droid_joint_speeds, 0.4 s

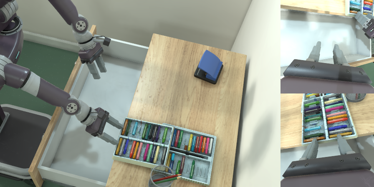R joints -2 11 82 33 129 -2 53, 666 -171 201, 79 0 -61, 0 -100 0, 60. L joints -10 28 -4 116 55 16 129, 527 53 255, 45 -31 -84, -24 -95 22, 40. Torso joints 702. Camera 825 -794 1490, -8 54 -84, 97 24 7

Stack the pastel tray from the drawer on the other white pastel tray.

[-0.01, 0.63, 0.02, -0.97, -0.10, -0.04, 0.10, 0.36, 0.26, -0.55, 0.37, 0.55, 0.72, 0.06, -1.00, 0.57, 0.000]
